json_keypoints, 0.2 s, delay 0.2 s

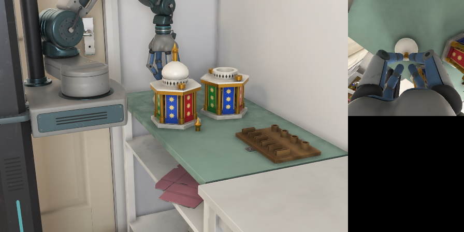R 417 324 878, 0 0 -100, 2 -100 0, 24, tips 0 -22 158, 22 0 157, 0 22 158, -22 0 157. Base. Camera -173 -1286 1304, 34 88 -33, 93 -37 -1
{"arm": {"points": [417.0, 323.8, 997.7, 416.5, 345.7, 877.7, 417.4, 301.4, 877.7], "thumb": [0.0, -21.6, 157.7], "index": [21.7, 0.0, 157.3], "middle": [0.0, 21.6, 157.5], "ring": [-21.8, 0.0, 157.3]}, "base": [0.0, 0.0, 0.000]}

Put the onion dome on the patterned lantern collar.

{"arm": {"points": [418.1, 323.8, 970.6, 417.5, 345.8, 850.6, 418.5, 301.4, 850.7], "thumb": [0.0, -21.4, 157.7], "index": [21.9, 0.0, 157.4], "middle": [0.0, 22.0, 157.7], "ring": [-22.4, 0.0, 157.5]}, "base": [0.1, 0.0, 0.000]}
